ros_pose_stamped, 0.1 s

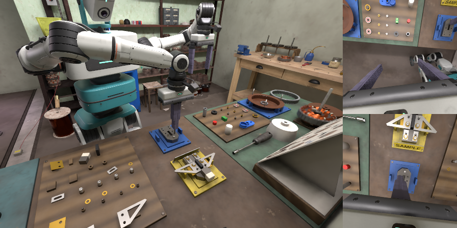R 455 96 66, 0 0 -100, -24 -97 0, 0. L 315 401 219, 0 0 -100, 0 -100 0, 128. Base. Camera 832 -282 444, -62 59 -52, 68 74 2
right_pose: {position: {x: 0.4552, y: 0.0962, z: 0.0657}, orientation: {x: -0.993, y: 0.119, z: 0.000, w: 0.000}}
right_gripper: {position: 0.0000}
left_pose: {position: {x: 0.3154, y: 0.4007, z: 0.2187}, orientation: {x: 1.000, y: 0.000, z: 0.000, w: 0.000}}
left_gripper: {position: 0.1280}
base: {forward: 0.0000, left: 0.0000, turn_left: 0.000}

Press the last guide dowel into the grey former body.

right_pose: {position: {x: 0.4552, y: 0.0963, z: 0.0597}, orientation: {x: -0.993, y: 0.120, z: 0.000, w: 0.000}}
right_gripper: {position: 0.0004}
base: {forward: -0.0001, left: 0.0000, turn_left: 0.000}
